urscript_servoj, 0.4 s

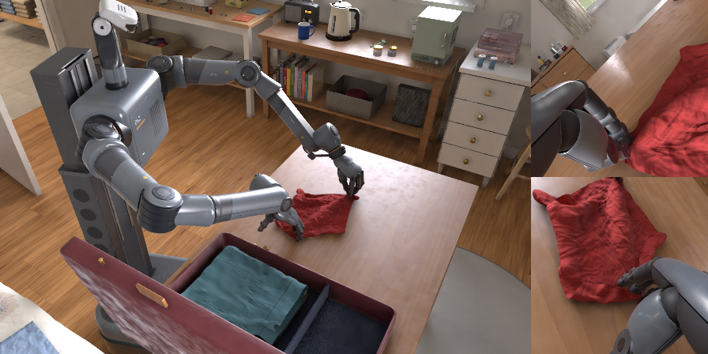R joints 70 54 -84 87 -99 49 -148, 547 -74 34, -30 2 -95, 90 35 -27, 96, tips 17 -13 122, 29 106 123, 6 108 124, -18 107 121. L joints 84 37 -133 57 56 17 64, 763 164 26, 17 -12 -98, -78 59 -21, 0, tips 15 -40 124, 24 -51 125, 6 -46 124, -13 -47 121. Torso joints 605. Base. Camera 727 -1081 1054, -17 77 -62, 98 20 -2
servoj([1.2208, 0.9431, -1.4597, 1.5144, -1.7265, 0.8499, -2.5866]) # right
rq_move(0) # right
set_thumb([0.017, -0.013, 0.122]) # right
set_index([0.029, 0.106, 0.123]) # right
set_middle([0.006, 0.108, 0.124]) # right
set_ring([-0.018, 0.107, 0.121]) # right
servoj([1.4735, 0.6505, -2.3225, 0.9865, 0.9742, 0.2890, 1.1180]) # left
rq_move(255) # left
set_thumb([0.015, -0.040, 0.124]) # left
set_index([0.024, -0.051, 0.125]) # left
set_middle([0.006, -0.046, 0.124]) # left
set_ring([-0.013, -0.047, 0.121]) # left
set_torso([0.605])
set_base([0.000, 0.000, 0.0000])

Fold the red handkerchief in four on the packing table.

servoj([1.2151, 0.9903, -1.4819, 1.5560, -1.7196, 0.8291, -2.5901]) # right
set_thumb([0.017, -0.012, 0.122]) # right
set_index([0.029, 0.106, 0.124]) # right
set_middle([0.006, 0.107, 0.125]) # right
servoj([1.4645, 0.6428, -2.3234, 0.9728, 0.9759, 0.2932, 1.1177]) # left
set_thumb([0.019, -0.059, 0.116]) # left
set_index([0.023, -0.036, 0.119]) # left
set_middle([0.006, -0.042, 0.122]) # left
set_ring([-0.012, -0.047, 0.121]) # left
set_torso([0.609])
